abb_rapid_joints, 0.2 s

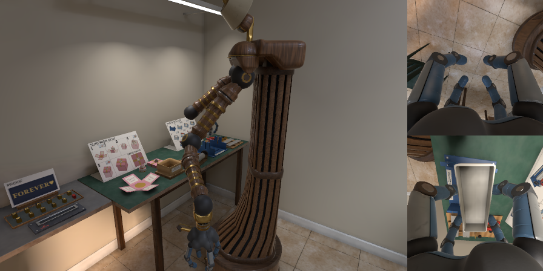R joints -19 52 111 123 -48 -96 -39, 314 -567 199, 0 0 -100, 33 -94 0, 98, tips 0 -60 178, 59 0 178, 1 58 178, -59 -1 178. L joints 15 41 101 81 -42 -76 13, 257 739 -3, 0 0 -100, 52 -86 0, 59, tips 0 40 179, 39 0 179, 0 -39 179, -39 0 179. Torso joints 576. Base. Camera 190 1549 826, 8 -95 -30, -100 -8 0
T_ROB_R: MoveAbsJ [-18.5,52.1,110.7,123.1,-47.5,-96.1,-38.6], vmax, fine, tool0;
T_ROB_R: g_MoveTo 98.3;
T_ROB_R: Set_thumb [0.0,-59.7,178.4];
T_ROB_R: Set_index [59.0,-0.1,178.3];
T_ROB_R: Set_middle [1.0,58.3,178.1];
T_ROB_R: Set_ring [-58.7,-1.0,178.2];
T_ROB_L: MoveAbsJ [15.5,41.4,101.3,81.0,-42.0,-76.0,13.1], vmax, fine, tool0;
T_ROB_L: g_MoveTo 59.2;
T_ROB_L: Set_thumb [0.0,39.5,178.6];
T_ROB_L: Set_index [39.3,0.0,178.6];
T_ROB_L: Set_middle [0.0,-39.3,178.6];
T_ROB_L: Set_ring [-39.3,0.0,178.6];
Set_torso [575.8];
Set_base [0.0,0.0,0.0];

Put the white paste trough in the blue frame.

T_ROB_R: MoveAbsJ [-15.7,51.6,112.6,123.9,-46.3,-95.7,-37.0], vmax, fine, tool0;
T_ROB_R: g_MoveTo 83.2;
T_ROB_R: Set_thumb [0.0,-49.1,176.0];
T_ROB_R: Set_index [44.1,-8.8,175.3];
T_ROB_R: Set_middle [-6.8,44.3,175.1];
T_ROB_R: Set_ring [-44.6,5.0,175.2];
T_ROB_L: MoveAbsJ [15.5,41.4,101.3,80.8,-42.0,-75.8,13.2], vmax, fine, tool0;
T_ROB_L: g_MoveTo 59.3;
T_ROB_L: Set_thumb [0.0,39.7,178.4];
T_ROB_L: Set_index [39.8,0.0,178.4];
T_ROB_L: Set_middle [0.0,-39.3,178.4];
T_ROB_L: Set_ring [-39.6,0.0,178.4];
Set_base [0.0,0.1,0.0];
